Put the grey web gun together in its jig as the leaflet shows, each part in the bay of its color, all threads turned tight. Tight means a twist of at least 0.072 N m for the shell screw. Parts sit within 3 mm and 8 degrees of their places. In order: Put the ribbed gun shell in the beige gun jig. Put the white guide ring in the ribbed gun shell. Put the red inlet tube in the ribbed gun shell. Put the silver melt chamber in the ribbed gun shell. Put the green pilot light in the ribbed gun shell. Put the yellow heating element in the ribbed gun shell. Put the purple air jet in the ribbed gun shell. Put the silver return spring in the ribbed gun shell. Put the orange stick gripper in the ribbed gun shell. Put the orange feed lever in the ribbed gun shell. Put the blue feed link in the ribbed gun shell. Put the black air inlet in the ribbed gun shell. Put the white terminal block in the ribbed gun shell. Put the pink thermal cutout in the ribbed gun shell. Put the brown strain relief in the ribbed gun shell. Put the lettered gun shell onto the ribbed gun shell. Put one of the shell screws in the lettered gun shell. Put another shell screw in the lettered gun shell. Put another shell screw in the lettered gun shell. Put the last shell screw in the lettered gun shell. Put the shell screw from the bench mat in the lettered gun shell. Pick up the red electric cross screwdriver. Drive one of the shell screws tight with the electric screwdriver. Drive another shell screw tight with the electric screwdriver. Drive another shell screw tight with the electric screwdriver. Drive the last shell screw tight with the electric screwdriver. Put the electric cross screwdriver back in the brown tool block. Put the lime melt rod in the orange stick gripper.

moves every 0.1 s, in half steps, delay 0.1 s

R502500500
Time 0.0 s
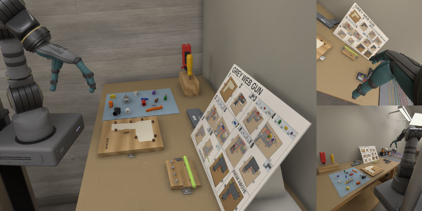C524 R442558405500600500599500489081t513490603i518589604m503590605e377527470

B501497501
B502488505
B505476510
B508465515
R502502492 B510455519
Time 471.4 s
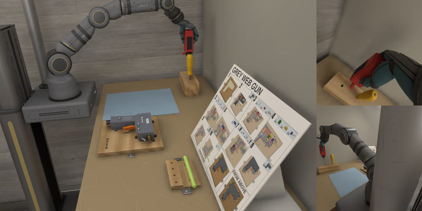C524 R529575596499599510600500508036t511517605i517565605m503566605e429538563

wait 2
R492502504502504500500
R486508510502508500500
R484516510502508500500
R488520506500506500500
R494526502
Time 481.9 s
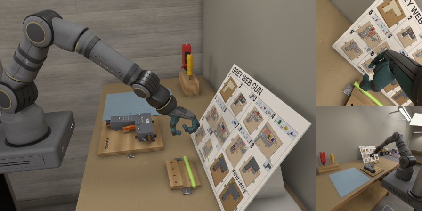C524 R511616435503600501599497510012t514522590i514556592m505537562e418529442

R497566472t500502499i500498499m500500499
R500544490t500500501i499503501m500500501
Rm500500501
hold
hold
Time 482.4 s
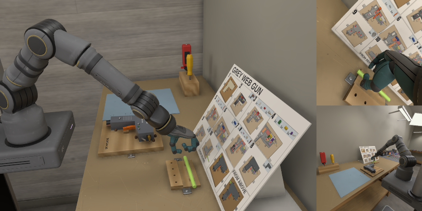C524 R511627430503600501599497510009t514524590i515555591m505537562e421534434

hold
hold
hold
R500500502
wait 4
R504514500
R508530498
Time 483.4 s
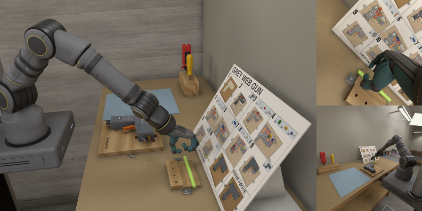C524 R511627430503600501599497511010t514524590i514555591m505537562e422534434

R508542498
R504540498
R502528500
hold
hold
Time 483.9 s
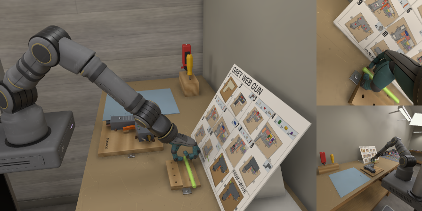C524 R512634430503600501599497511010t514524590i514555591m505537562e424538431

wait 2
R500502500500500498500t500503500i500498500
Rt500505500i500495500
hold
Ri500495500
Ri500495500
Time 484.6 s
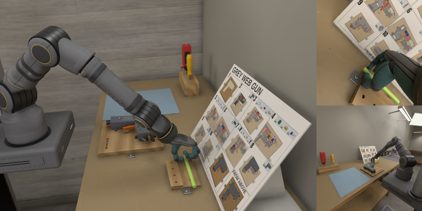C524 R512634430504600500599496511006t514526590i515552592m505537562e424539431

Ri500495500
Rt500497500i500495500
Rt500500499i500499499
Rt501503498i501498498m500500499
Rm500500497
Rt501504499i501497499
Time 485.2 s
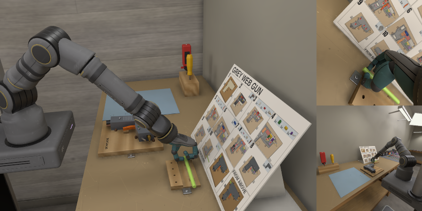C524 R512634430504600500599496511002t514527590i515547592m505537562e424539431

Rm500500497
Rm500500497
Rt500504499i500496498
Rt500505499i500495498m500500497
hold
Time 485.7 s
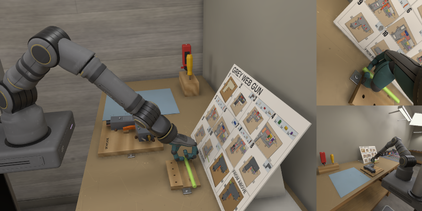C524 R512634430504600500599496511001t514528590i516547592m505537557e424539431

hold
R500478500t501505498m500500498
R500452500
R500426504
R494418512i501495497m500501499
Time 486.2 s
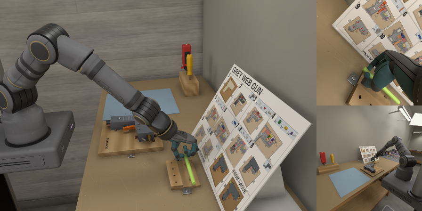C524 R512631430504600501599496511001t514528591i515547592m505537554e423537432

R485430540
R472446573
R463464603
R455474617
R453480623
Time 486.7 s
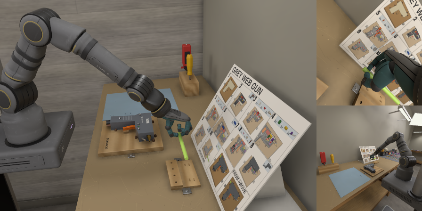C524 R507618443504600500599496510002t514528591i515547592m505538553e417527442

R451482625
R452484627
R452486627
R454490627
R454494627500498500500
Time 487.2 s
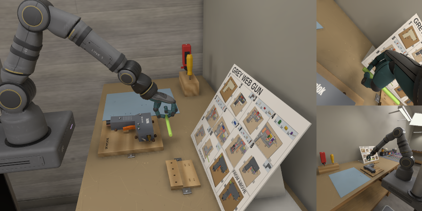C524 R498615466504600500599496510002t514528591i515547592m505538553e409521458

R452498629
R452502629
R452504629500498502500
R452508629
R452510629
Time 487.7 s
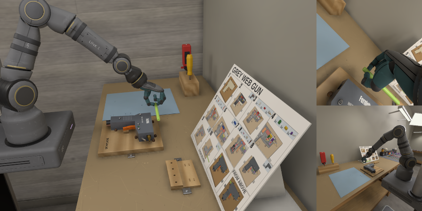C524 R488614493504600500599496511002t514528591i515547592m505538553e400521477

R452514629
R452516629
R453518625500498498500
R457520613
R465522597e458548561
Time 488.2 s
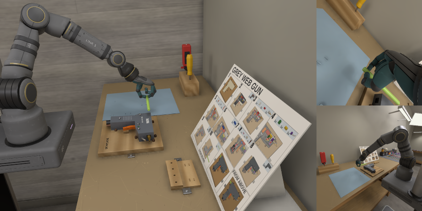C524 R478618523504600500599496512002t515528591i515547592m505538553e389528495

R476532565
R487540536
R494546514
R498544504
R500530500
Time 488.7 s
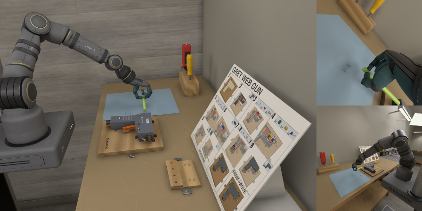C524 R474625534504600500599496512002t515528591i515547592m505538553e384536504

hold
hold
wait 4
R502500496
hold
hold
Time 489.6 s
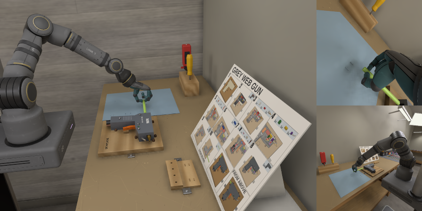C524 R473628534504600500599496512002t515528591i515547592m505538553e385538506

hold
hold
R500500498496502500500
R500500498492506500500
R500500498488508500500
R502500498488508498500
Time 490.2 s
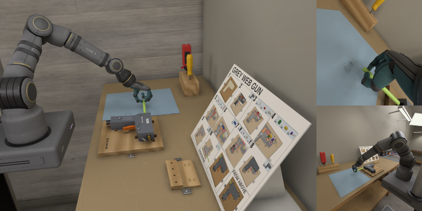C524 R473629534504600498599496511002t515528591i515547592m505538553e385539506

R502500498488508498500
R502500498490506498500
R502500498492504498500
R500500498
hold
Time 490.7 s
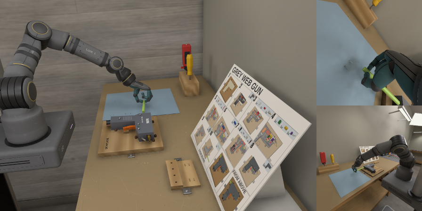C524 R474629533504599491600496507002t515528591i515547592m505538553e381544510

hold
hold
R502500496504498502500
R502500496510494502500
R502500496512492502500
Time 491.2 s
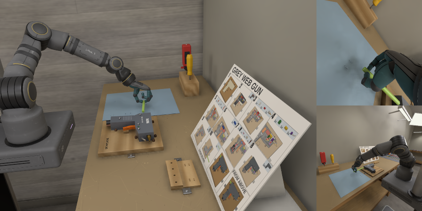C524 R473629533504599490600496507002t515528591i515547592m505538553e381544511

R502500496514490502500
R502500498512490502500
R502500498512492502500
R500498498
hold
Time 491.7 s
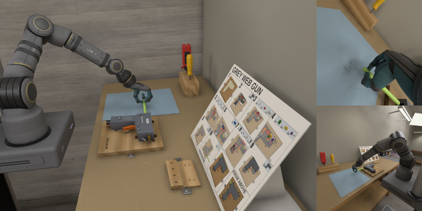C524 R474629533504600499599496513002t515528591i515547592m505538553e386538506

hold
hold
R502500492
R504500486
R503498480
R503498478
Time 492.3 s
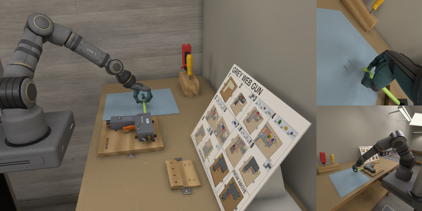C524 R474629532504600500599496513002t515528591i515547592m505538553e387537505

R503498478
R503500480
R503500480
R503500480
R503498480
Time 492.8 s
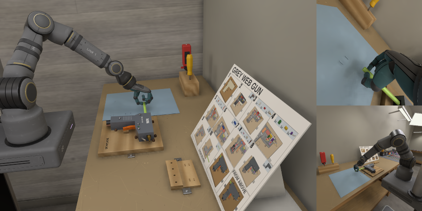C524 R474629528504600500599496513002t515528591i515547592m505538553e388535503

R503498480
R502498484
hold
hold
hold
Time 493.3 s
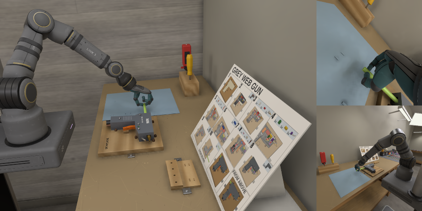C524 R474629525504600500599496513002t515528591i515547592m505538553e389533501

R503500482
R505500464
R507500448
R508498442
R508500440
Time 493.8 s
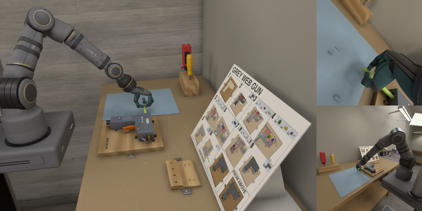C524 R475629520504600500599496513002t515528591i515547592m505538553e391531498

R508498440
R506500442
R506498444
R507500454
R505498462
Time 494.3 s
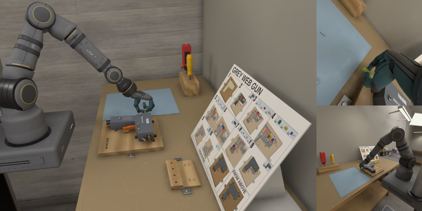C524 R476629508504600500599496513002t515528591i515547592m505538553e396527490

R505498468500500502500
R503500472
R503500480
hold
hold
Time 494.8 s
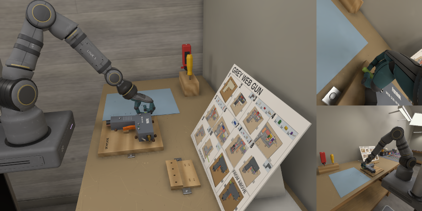C524 R477629502503600500599497513002t515528591i515547592m505538553e399524485

hold
Rt501503499i501496497
Rt500501500i500498499
Rt500499500i500501500
Rt500499500i500502500
Rt500498500i500503500
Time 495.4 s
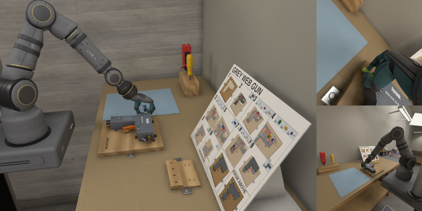C524 R477629502503600500599497513002t515527591i515547592m505538553e399524485

Rt500497500i500503500
Rt500494501i499507500m500500501
Rt500495500i499507500m500499505
Rt500498500m500500505
Rm500500505
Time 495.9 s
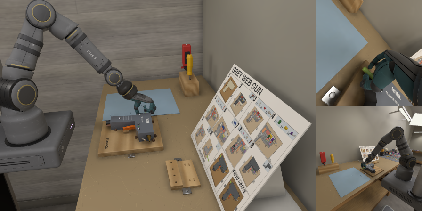C524 R477629502503600500599497513011t514522591i515554592m505537555e399524485

R500496498m500500505
R500478498
R500456498t500498500i500503500
R494438500t499492500i499508500
R484428504t498487501i498513500
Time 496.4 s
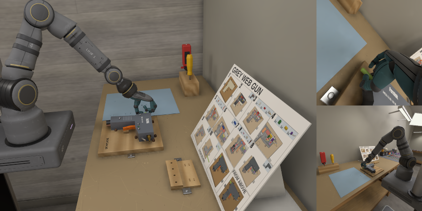C524 R477626502503600500599497513013t514522591i514557592m505537562e397523484

R468424511
R452422517t499493501
R443424522
R437428522
R445440520i500501501
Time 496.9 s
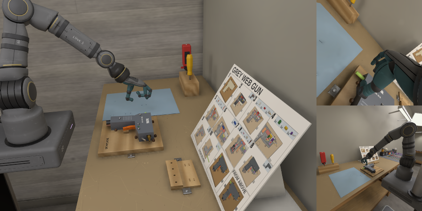C524 R470611504503600501599497513032t513509592i513570592m505537562e382519481

R454452515
R472470509
hold
hold
hold
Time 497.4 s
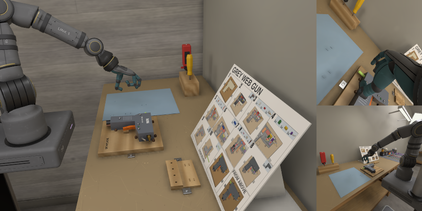C524 R461602508503600500599497513033t513508592i513571593m505537562e370518478

hold
hold
hold
hold
hold
